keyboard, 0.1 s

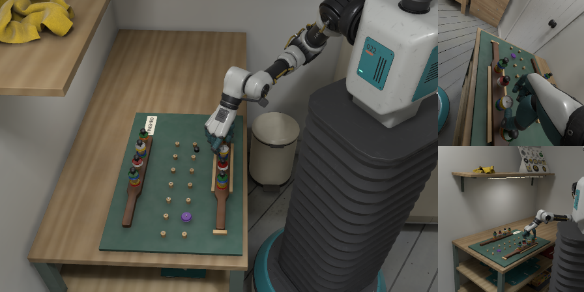R 15 969 954, 0 100 0, -55 0 -84, 24, tips 17 20 107, 17 74 108, 6 44 74, -10 41 65, -22 39 58. Base. Camera 1048, 0 71 70, 100 0 0

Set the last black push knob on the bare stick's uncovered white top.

> a11 r3 w6 e1 x1 ring 0 -1 1 little 0 0 1
